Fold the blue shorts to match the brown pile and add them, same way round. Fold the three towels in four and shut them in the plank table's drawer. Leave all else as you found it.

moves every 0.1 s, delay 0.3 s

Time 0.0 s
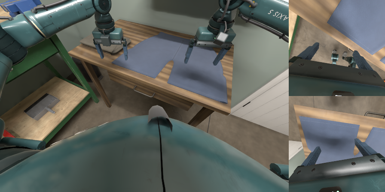C556 R561577342499600500400499510110e611534287 L463586362500600500600500490110e411539310 E506555

hold
E509497
E531488
E564476
E598463
E625453
E642446
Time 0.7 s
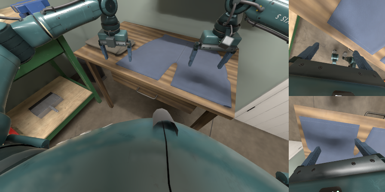C554 R573577334499600500402499520110e616535274 L477587365500600500598500480110e419540318 E512553

E646444
E637448
E615456
E583469
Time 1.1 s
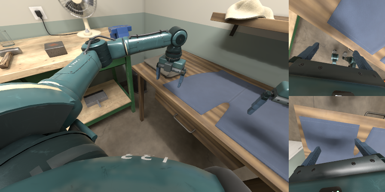C542 R618582279500600501428499569110e623539205 L553591355500600500573500431110e479545346 E544541

hold
hold
hold
hold
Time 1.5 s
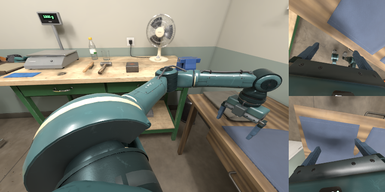C533 R629586227500600501461499592110e604543158 L600595323500600500539500408110e529549345 E567532

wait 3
E497500
E485500
E464500
E439500
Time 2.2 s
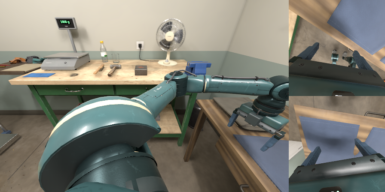C532 R629586224500600501464499593110e602543155 L602595321500600500537500407110e532549344 E569532

E412500
E387500
E365500
E347500
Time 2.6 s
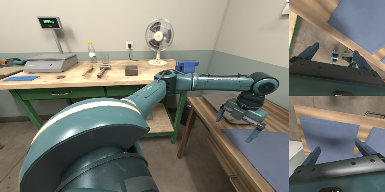C532 R628586244500600501449499586110e612543172 L586595336500600500551500414110e513549347 E560532

E333500
E323500
E319500
E319500
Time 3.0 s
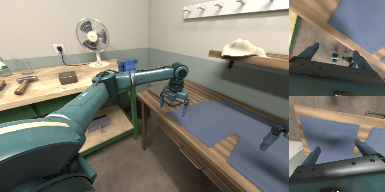C532 R598586310499600501411499545110e624543240 L513595364500600500589500455110e446549334 E527532

E324500
E334500
E348500
E366500
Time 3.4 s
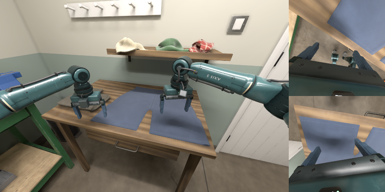C532 R513586353499600500405499470110e580543322 L415595333500600500595500530110e386549265 E483532

E388500
E414500
E442500
hold
